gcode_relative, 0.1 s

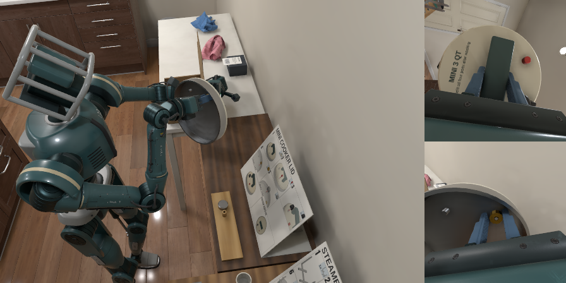R 484 120 495, 63 74 -26, 74 -46 48, 27. L 482 177 410, -10 -96 26, 1 26 96, 40. Base. Camera 610 -749 1196, -9 69 -72, 100 8 -5

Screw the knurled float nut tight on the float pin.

T1 G91 G1 X0.0 Y0.0 Z0.0 A0.0 B0.0 C0.0 S36.4
T2 G91 G1 X0.0 Y0.0 Z0.0 A0.0 B0.0 C0.0 S0.0
